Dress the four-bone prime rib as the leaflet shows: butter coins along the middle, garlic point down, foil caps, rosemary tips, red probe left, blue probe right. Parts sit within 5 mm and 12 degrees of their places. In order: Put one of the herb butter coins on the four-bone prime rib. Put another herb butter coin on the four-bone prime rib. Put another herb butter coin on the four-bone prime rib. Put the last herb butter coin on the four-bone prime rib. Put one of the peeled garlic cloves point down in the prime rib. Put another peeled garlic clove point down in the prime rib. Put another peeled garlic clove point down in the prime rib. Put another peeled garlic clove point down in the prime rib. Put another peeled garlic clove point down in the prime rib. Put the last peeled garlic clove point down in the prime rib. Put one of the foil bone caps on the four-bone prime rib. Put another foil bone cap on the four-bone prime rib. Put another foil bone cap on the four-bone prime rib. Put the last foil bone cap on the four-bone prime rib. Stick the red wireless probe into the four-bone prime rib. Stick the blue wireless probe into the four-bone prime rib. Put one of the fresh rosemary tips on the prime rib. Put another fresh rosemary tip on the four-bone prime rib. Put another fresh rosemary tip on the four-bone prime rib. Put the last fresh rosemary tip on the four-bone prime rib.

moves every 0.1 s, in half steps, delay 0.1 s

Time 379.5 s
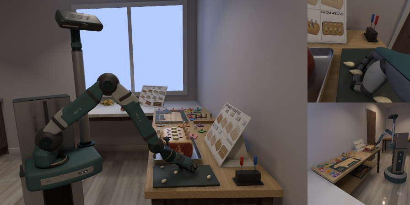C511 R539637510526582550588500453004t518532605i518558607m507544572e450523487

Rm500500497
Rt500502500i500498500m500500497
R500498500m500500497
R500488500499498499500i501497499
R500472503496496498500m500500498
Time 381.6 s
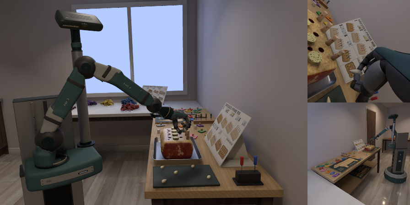C511 R539591530540591492578470555003t518533606i518559608m507544568e426504491

R497506559468464483500
R496518561467466481500
R496526558468466480500
R496530558468466480500
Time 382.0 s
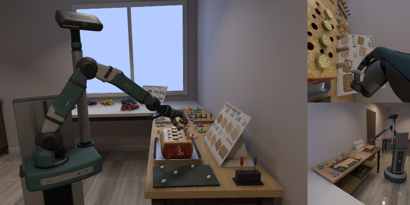C511 R539592542556581483557478579003t518533606i518559608m507544568e429507496

R496534558469466477500
R495538554470468479500
R495532542477476483500
R497520530484482488500
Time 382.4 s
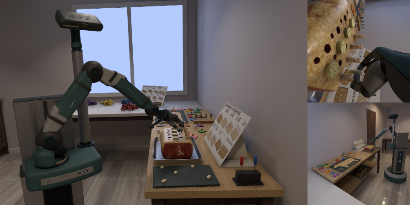C511 R539599553571567481534491594003t518533606i518559608m507544568e433511502

R496510517490490492500
hold
hold
hold
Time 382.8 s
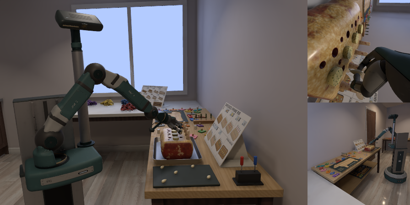C511 R539601556576563481528495596003t518533606i518559608m507544568e433512503

R499510501
R500520500t499500499
R499524499
R499522499m500500501
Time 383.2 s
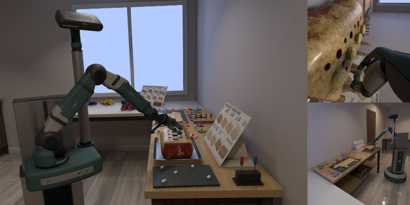C511 R539605556576563481528495596004t517533606i518559608m507544568e435513504

R500516500m500500502
R500510500i500499500
R500504500m500500499
Rt500499500i500501500
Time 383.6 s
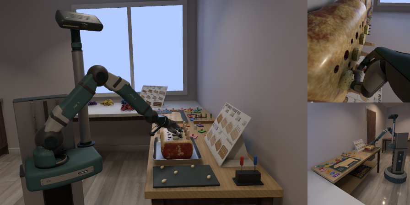C511 R539607556576563481528495596004t517533606i518559608m507544570e436515505

Rt500498500i500502499
hold
Ri500501500
Rt500501500i499502500m500500502
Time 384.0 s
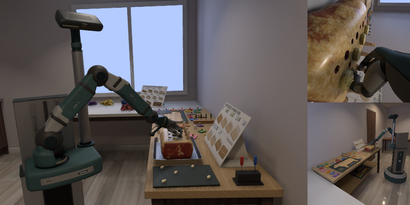C511 R539607556576563481528495596007t517531606i518561607m507544568e436515505

Rm500500504
Ri500501500m500500505
Rm500500502
Rm499500502
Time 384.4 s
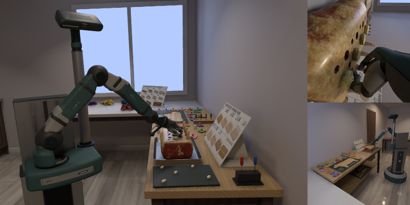C511 R539607556576563481528495596006t517532606i518562608m507544572e436515505

R499498499m499500502
R499488499
R500474500501500501500t500494501i499505500m500500501
R500456500507504505500
R500446497511510509500
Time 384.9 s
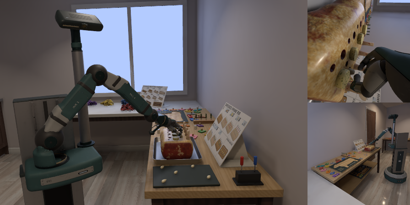C511 R539603556575564481528494596010t517529606i518564608m506543574e433512503

R504450483520518517500
R506464468530528521500i500501500
R508478455534532523500
R508486447533534521500
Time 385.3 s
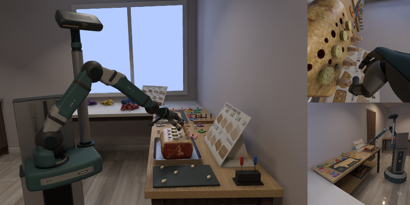C511 R540595551563576483544483588015t517526607i517567608m506543574e430508499

R509494438533534521500
R510496437532536520500
R510500437532536520500
R509504438533536519500
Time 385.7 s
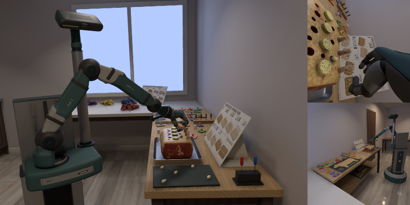C511 R541594539546588489569472567015t517526607i517568608m506543574e430507494

R506510441533536519500
R507518445532536517500
R508526449533536516500
R507534454533536516500
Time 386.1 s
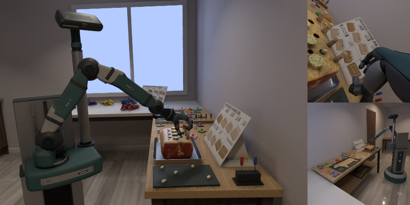C511 R542597528532595501587470538015t517526607i517568608m506543574e431507490

R505544458533536516500
R505552461535536514500
R503558465535536514500
R503560468535536514500
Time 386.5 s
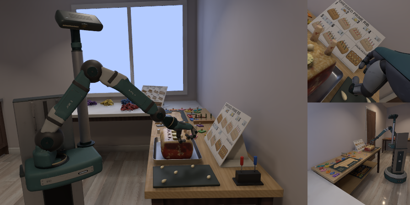C511 R542607520524595519597475506015t517526607i517568608m506543574e436510489

R503560468535536514500
R503560465535538512500
R502560466535538512500
R500558467532536511500
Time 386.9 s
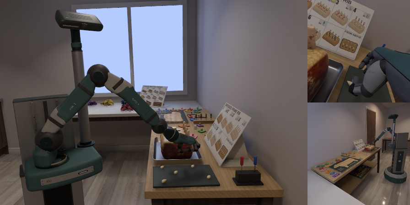C511 R543620514522590538596488474015t517526607i517568608m506543574e443516487

R501546475525528510500
R501532480518520505500
R501516489510510502500
hold
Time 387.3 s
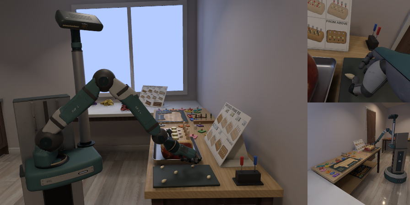C511 R543629510525584548589500455015t517526607i517568608m506543574e447519486

R500500497500500500500
hold
hold
hold
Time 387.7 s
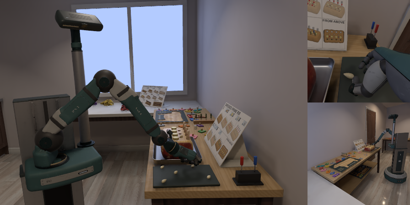C511 R543629510525584549589500454015t517526607i517568608m506543574e447519486

R503510506501500499500
R508522512504502499500
R512532516504500499500
R512534516
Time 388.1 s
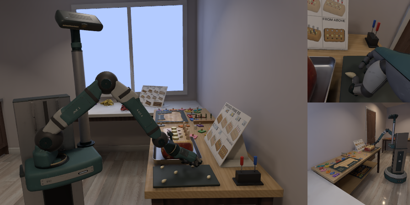C511 R545633512526583550589500454015t517526607i517568608m506543574e450523487

R508526512
R505518509
R504510504
R503506503
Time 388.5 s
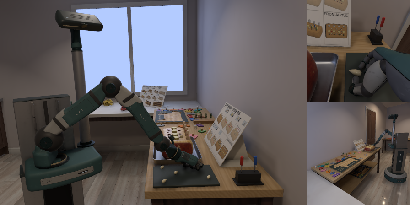C511 R547637514526582551589500454015t517526607i517568608m506543574e453526489

hold
hold
Rt500505500i500495500
hold
hold
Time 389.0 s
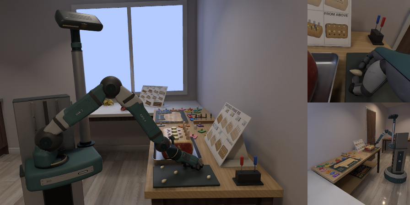C511 R547637514526582551589500454010t518529606i518564607m506543574e453527489

Ri501495500
hold
Rt499502500i500495500
Rt499503500i500496500
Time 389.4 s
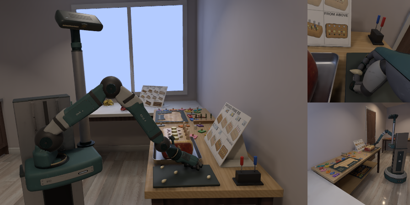C511 R547637514526582551589500454006t518531606i518560607m506543574e453527489

Ri500496500
Rt500500499i500499499
Rt500501499i500498499m500500497
hold
Rt500503499i501497499m500500497
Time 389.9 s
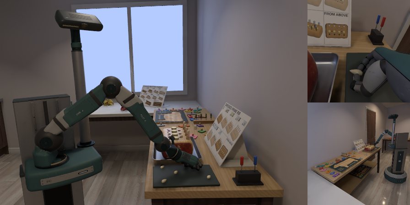C511 R547637514526582551589500454004t518532606i518559607m506543573e453527489

Rm500500497
hold
Ri500497499m500500497
R499500501
R499486501499498499500
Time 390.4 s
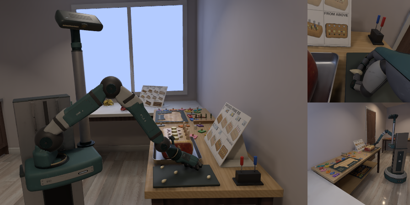C511 R547637514526582551589500454003t518533606i519558607m506543568e453527489

R499472501496496498500m500501498
R498454510489488497500t499500499m500501499
R498444521480478493500
R497436530472470490500m500500501
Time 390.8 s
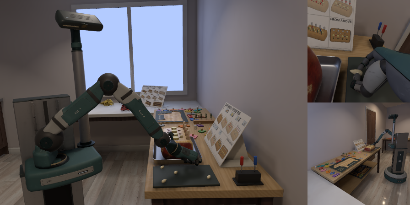C511 R546629516524586546593494463004t518533606i518558607m506544566e449521489

R497432532468466489500t500501500i500498499
R497430535467464487500
R497430538467464487500
R497430538465464486500
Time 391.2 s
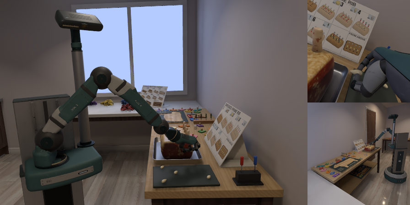C511 R546614523522593529597479492004t518533607i518558608m506544567e441515490

R494432538465464486500
R494434538465464486500
R494434538465464486500
R494440541467466484500
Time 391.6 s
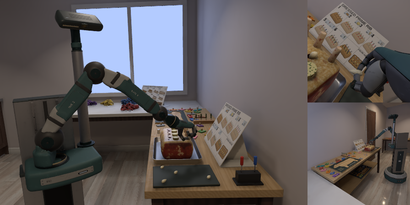C511 R545600530528595511592470525004t518533607i518558608m506544567e435509492

R492448545468466483500
R492460551468464483500
R492470556467464481500
R490486563467464481500
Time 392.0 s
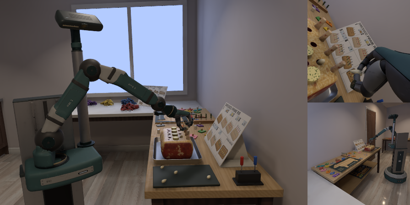C511 R544591539539592496577469555004t518533607i518558608m506544567e431508494

R488500567468464483500
R488512570470464482500
R487518569470464479500
R487526566469464477500
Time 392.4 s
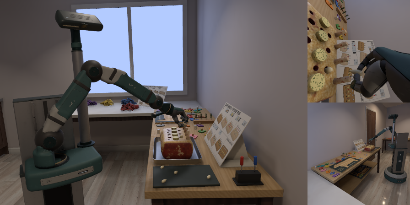C511 R542592553554583488555476580004t518533607i518558608m506544567e432510500

R487530566470466476500
R487536566471466477500
R489536562471468477500
R491528549477474480500t500502499i500496499
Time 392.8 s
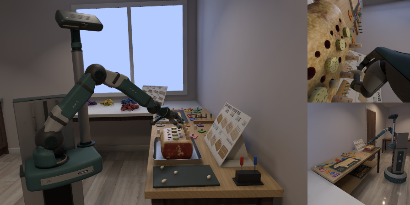C511 R540599567571569486530489595004t518533607i518558608m506544567e434514507

R493520536484482485500
R495510518i500497499
R497504508499496499500
hold
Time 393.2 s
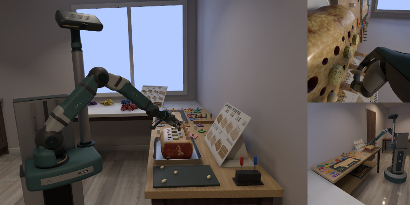C511 R540601571577563487521494598003t518533607i518558608m506544567e435517509

Rm500500501
R499500499
R499508499500500500500
R500518500t500501499i500498499
R500524500m500500501
